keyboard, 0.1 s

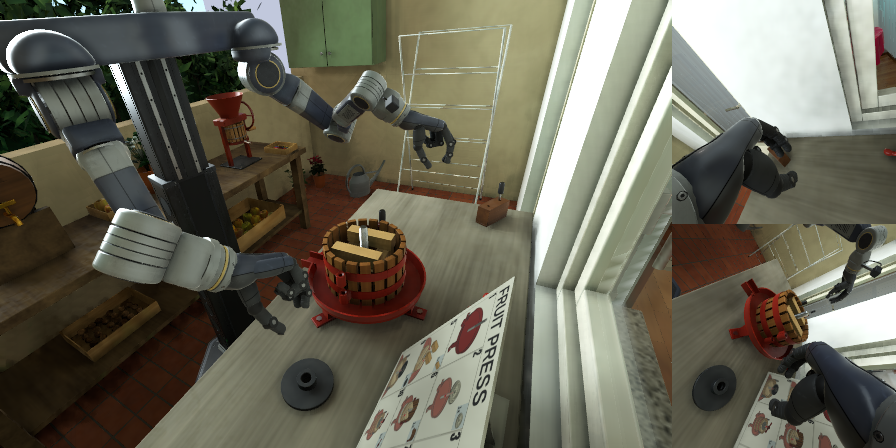R -104 371 344, 39 91 -18, 50 -4 87, 39, tips 15 20 124, 24 74 125, 7 74 125, -10 40 66, -21 39 59. L 227 298 746, 25 95 -17, -97 24 -8, 29, tips 15 -25 125, 24 -69 126, 6 -69 126, -10 -41 65, -21 -39 59. Base. Camera 563, -4 53 85, 100 8 0

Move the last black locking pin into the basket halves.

L> d18 f8 w11 q3
